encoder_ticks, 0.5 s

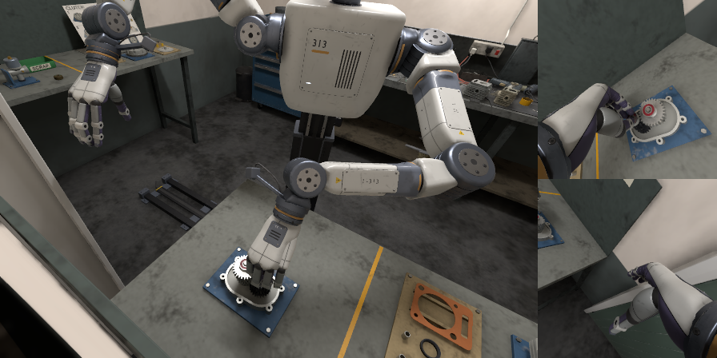R joints 9 138 -44 122 -34 11 156, 384 -487 273, 1 0 -100, 100 0 1, 96, tips 15 -12 123, 21 106 124, 4 106 125, -13 107 122, -28 104 102. L joints 65 11 -82 88 33 -71 61, 566 -86 101, 2 -1 -100, -94 34 -2, 3, tips 14 -39 123, 21 -56 125, 4 -58 125, -12 -58 122, -28 -61 110. Torso joints 780. Base. Camera 843 -54 607, -74 -9 -66, -18 98 7
2155,3620,1550,3440,1666,2173,3821,96,15,-12,123,21,106,124,4,106,125,-13,107,122,-28,104,102,2789,2171,1110,3054,2426,1241,2743,3,14,-39,123,21,-56,125,4,-58,125,-12,-58,122,-28,-61,110,780,0,0,2048

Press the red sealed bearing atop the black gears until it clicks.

2157,3622,1550,3442,1667,2174,3822,96,15,-12,123,21,106,124,4,106,125,-13,107,122,-28,104,102,2801,2175,1104,3066,2442,1226,2748,0,16,-43,123,21,-54,124,4,-56,125,-12,-54,122,-28,-57,110,779,0,0,2048
